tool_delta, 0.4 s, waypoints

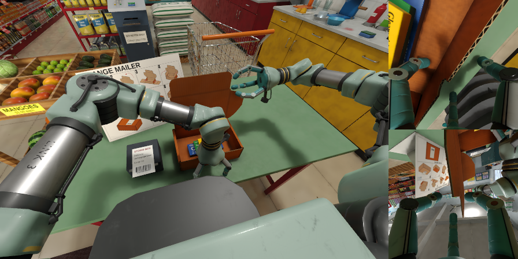R 164 318 480, -98 17 -10, -4 -67 -74, 51, tips 0 -34 147, 29 17 147, -29 17 147. L 57 525 232, 3 99 -13, 96 -7 -26, 101, tips 0 59 147, 49 -29 145, -51 -30 146. Base. Camera 549, 0 77 64, 100 0 0

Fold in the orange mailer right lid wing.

R498508534500500494501t500500500i500500500m500500500 L498500508498496500504t500500500i506499503m500500500 B500500500
